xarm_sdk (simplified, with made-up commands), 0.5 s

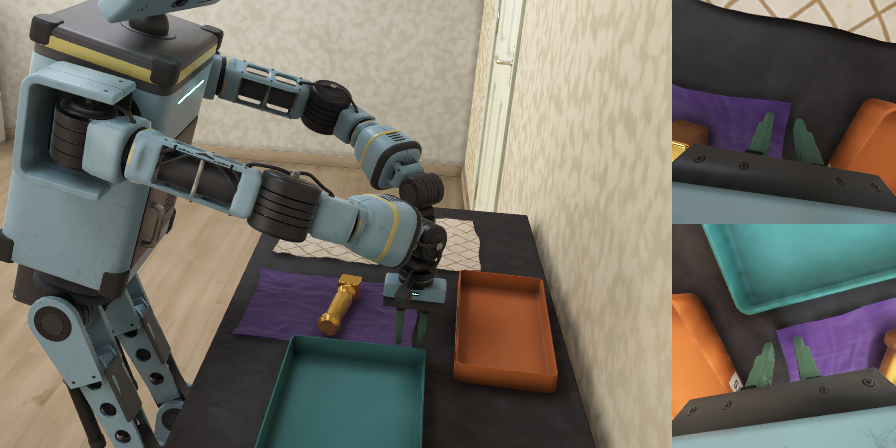R 570 -96 28, -1 1 -100, -100 3 1, 28. L 571 142 26, 0 0 -100, 100 -3 0, 28. Base. Camera 536 -1443 827, -8 92 -39, 99 11 5
right.set_servo_cartesian([570.3, -96.5, 27.9, 179.4, 0.4, -91.5])
right.set_gripper_position(217)
left.set_servo_cartesian([571.5, 142.0, 26.2, 179.8, 0.1, 88.4])
left.set_gripper_position(219)
base.move(0.0, 0.0, 0.0)

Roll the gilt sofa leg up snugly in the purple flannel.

right.set_servo_cartesian([572.4, -96.4, 13.3, 179.8, 0.5, -91.5])
left.set_servo_cartesian([571.9, 142.4, 11.6, 179.5, 0.0, 88.4])
base.move(0.0, 0.2, 0.0)
